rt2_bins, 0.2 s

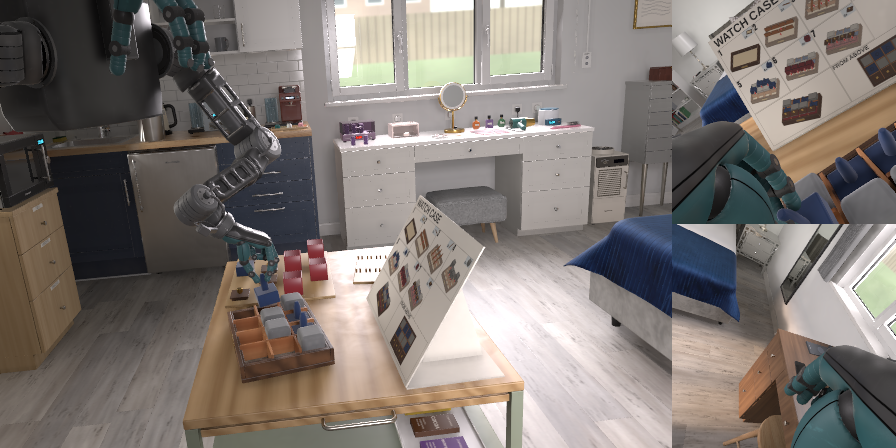R 598 -448 607, 0 0 -100, 100 0 0, 96, tips 15 -12 123, 21 106 124, 4 106 125, -13 107 122. L 348 71 132, 7 7 -99, -75 -65 -10, 9, tips 15 -35 125, 24 -58 125, 6 -59 125, -10 -41 59. Base. Camera 1032 -936 590, -42 87 -28, 91 41 -7

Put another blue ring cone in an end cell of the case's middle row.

0 128 128 128 128 128 128 0 128 128 128 128 128 128 128 128 128 128 128 128 128 128 118 128 126 126 255 128 128 128 128 128 128 128 128 128 128 128 128 128 128 128
